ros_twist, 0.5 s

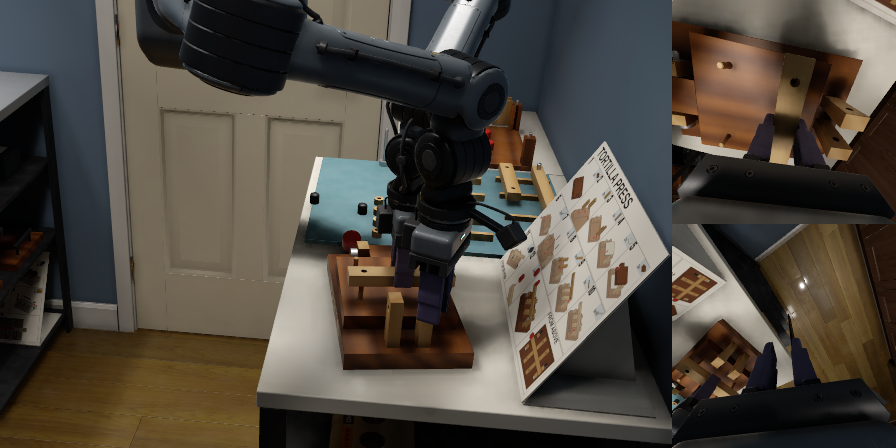R 400 -330 204, 0 0 -100, -17 -99 0, 24. L 321 -90 105, 0 0 -100, 34 -94 0, 29. Base. Camera 483 -1231 759, -21 87 -45, 96 26 5

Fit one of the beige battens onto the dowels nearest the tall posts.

right_twist: {linear: {x: 0.000, y: 0.000, z: 0.000}, angular: {x: 0.00, y: 0.00, z: 0.00}}
right_gripper: {position: 0.024}
left_twist: {linear: {x: -0.004, y: -0.001, z: -0.022}, angular: {x: 0.00, y: 0.00, z: -0.03}}
left_gripper: {position: 0.000}
cmd_vel: {linear: {x: 0.000, y: 0.000}, angular: {z: 0.000}}
